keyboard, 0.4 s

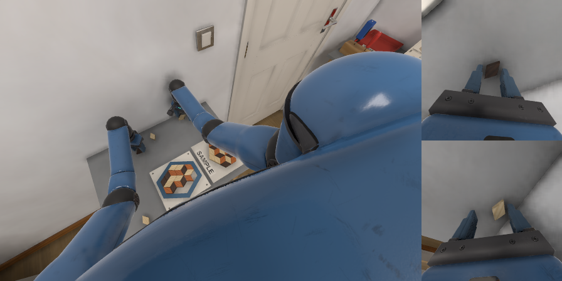R -157 780 569, 0 100 0, -94 0 33, 68. L -379 780 359, 0 100 0, -99 0 12, 40. Base. Camera 809, 0 89 46, 100 0 0

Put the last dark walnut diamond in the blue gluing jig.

R> f5 L> f6
